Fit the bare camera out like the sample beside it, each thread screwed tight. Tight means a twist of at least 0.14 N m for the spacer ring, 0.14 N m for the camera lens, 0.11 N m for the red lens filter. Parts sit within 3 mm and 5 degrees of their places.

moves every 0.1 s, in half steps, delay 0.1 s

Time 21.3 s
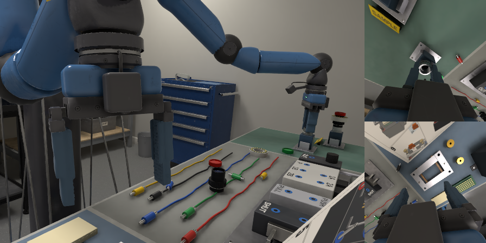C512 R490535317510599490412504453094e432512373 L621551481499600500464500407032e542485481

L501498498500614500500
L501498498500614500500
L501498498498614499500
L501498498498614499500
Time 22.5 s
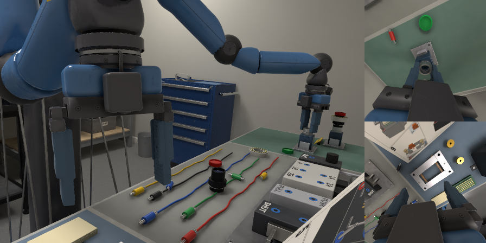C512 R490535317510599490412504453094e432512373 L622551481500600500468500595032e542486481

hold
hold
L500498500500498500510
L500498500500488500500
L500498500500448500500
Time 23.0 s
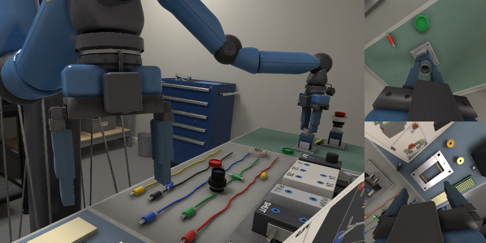C512 R490535317510599490412504453094e432512373 L622551481500600500469500595032e542486481

L500498500500408500500
L498500499500390500500
L498500499500386500500
L497500500500386500500
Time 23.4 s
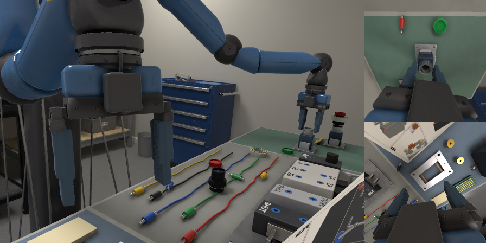C512 R490535317510599490412504453094e432512373 L622551480500600500416500554042e542486480

L499500502500386500500
L500500500500386500500
L500500500500386500500
L500500500500386500500
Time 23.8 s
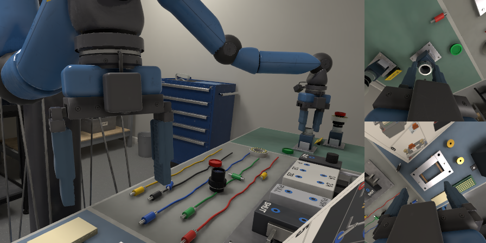C512 R490535317510599490412504453094e432512373 L622551480500600500405500470042e542486480

L500498500500386500500
L500498500500386500500
L500500500500386500500
L499500502500386500500
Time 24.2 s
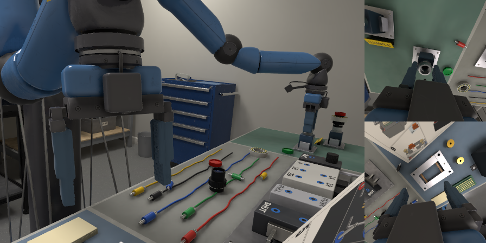C512 R490535317510599490412504453094e432512373 L622551480500600500462500408042e542485480

L499498502498386499500
L500498500498386499500
L498500499500386500500
L498500499500386500500
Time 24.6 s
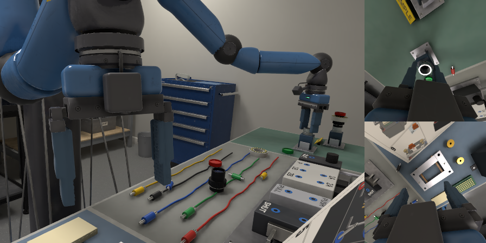C512 R490535317510599490412504453094e432512373 L622551480500600500546500411042e542486481

L500500500500386500500
L500500500500386500500
L500498500500386500500
L500500500500386500500
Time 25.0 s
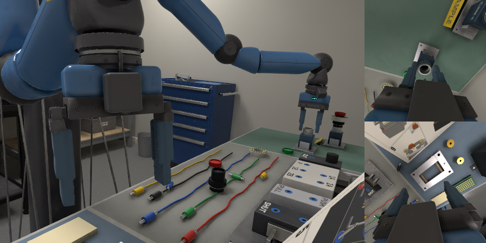C512 R490536317510599490412504453094e432512373 L622551480500600500598500478042e542485480

L500500500500386500500
L499498502501386498500
L500498500501386498500
L500500500500386500500
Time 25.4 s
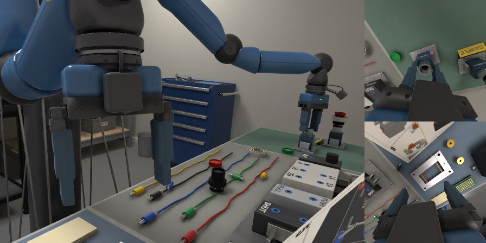C512 R490535317510599490412504453094e432512373 L622551481500600500580500560042e542486480

L500500500498394499460
L500498500500434500460
L500500500500476500460
L500500500500498500500
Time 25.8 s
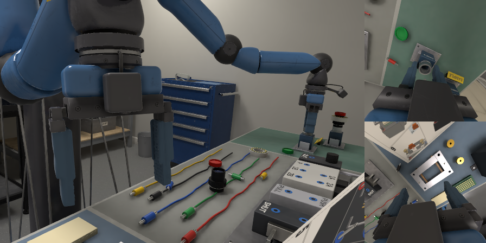C512 R490535317510599490412504453094e432512373 L622551480500600500529500596035e542485481

L497500500500512500490
L497500500500552500490
L497500500500594500490
L499500502500612500500
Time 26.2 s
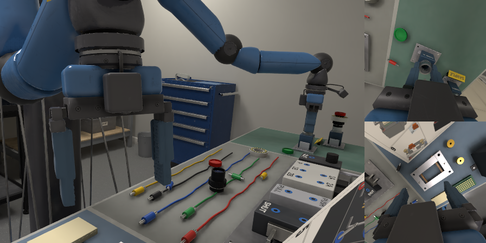C512 R490536317510599490412504453094e432512373 L622551480500600500554500584031e542486481

L499500502500614500500
L499500502500614500500
L499500502500614500500
L499500502500614500500
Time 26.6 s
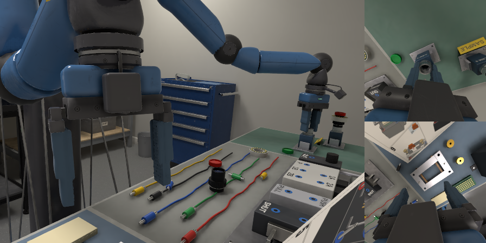C512 R490536317510599490412504453094e432512373 L622551480500600500599500513031e542486480

L500500503500614500500
L502500501500614500500
L502500501500614500500
L502500501500614500500
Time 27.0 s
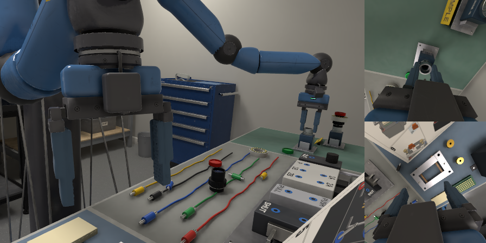C512 R489536317510599490412505453094e432512373 L621551480500600500574500433031e542486481

L502500501500614500500
L502500501500614500500
L502500501500614500500
L503500500500614500500
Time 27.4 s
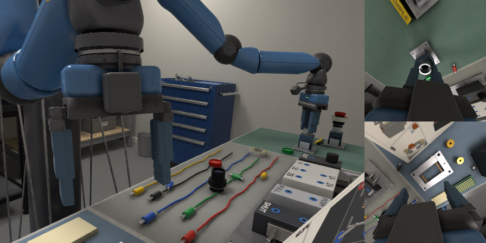C512 R490535317510599490412505453094e432512373 L621551480500600500496500400031e542486481

L503500500500614500500
L503500500500614500500
L503500500500614500500
L501500498500614500500
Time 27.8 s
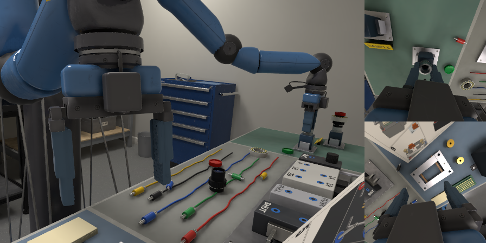C512 R490535317510599490412504453094e432512373 L621551481500600500421500438031e542485481

L501500498500614500500
L501500498500616500500
L501500498500616500500
L500500497500614500500
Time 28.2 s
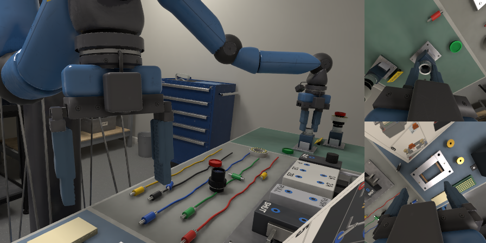C512 R490535317510599490412504453094e432512373 L622551481500600500402500521031e542485481

L500500497500614500500
L500500497500614500500
L498500499500606500500
L498500499500566500500
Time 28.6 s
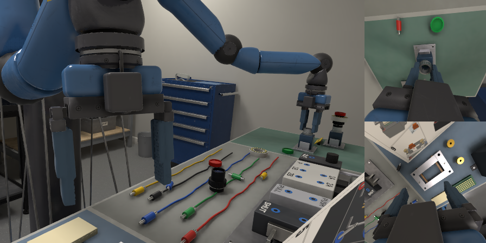C512 R490535317510599490412504453094e432512373 L622551481500600500452500588031e542486480

hold
L498500499499504502500
hold
hold
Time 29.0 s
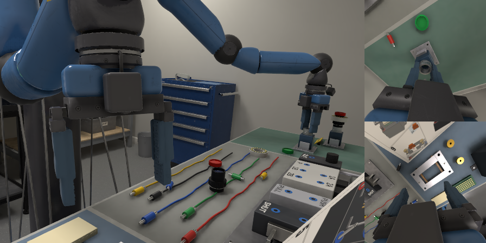C512 R490535317510599490412504453094e432512373 L622551481500600500470500596031e542485481

L498500499500498500511
L498500499500488500500
L498500499500450500500
L498500499500408500500
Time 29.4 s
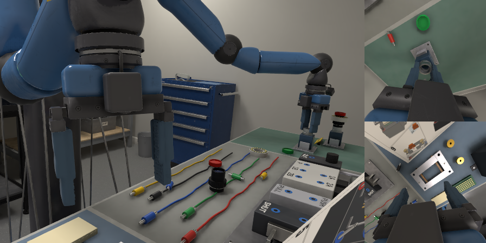C512 R490535317510599490412504453094e432512373 L622551480500600500455500589042e542486480

L500498500500388500500
L500498500500386500500
L499500502500386500500
L499500502500386500500
